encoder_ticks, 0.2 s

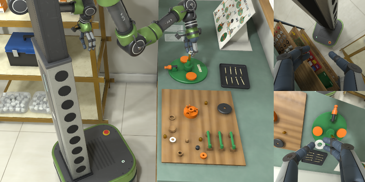R joints -12 13 91 -41 -112 -80, 537 -192 1036, 8 0 -100, 17 99 1, 19, tips 0 -20 145, 12 17 146, -12 17 147. L joints -6 -48 128 -15 -95 -73, 116 189 961, -9 -39 -92, -24 90 -36, 49, tips 0 34 146, 12 -32 146, -12 -33 147. Torso joints 825. Base. Camera -351 -1330 2118, 33 64 -69, 89 -46 -1
1908,2196,3089,1582,775,1143,19,0,-20,145,12,17,146,-12,17,147,1975,1496,3505,1881,969,1212,49,0,34,146,12,-32,146,-12,-33,147,825,0,0,2048

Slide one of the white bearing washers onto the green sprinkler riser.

1860,2293,2939,1595,778,1151,4,0,-13,143,12,12,145,-12,10,145,1975,1496,3505,1881,969,1212,50,0,34,146,12,-33,146,-12,-33,147,825,0,0,2048
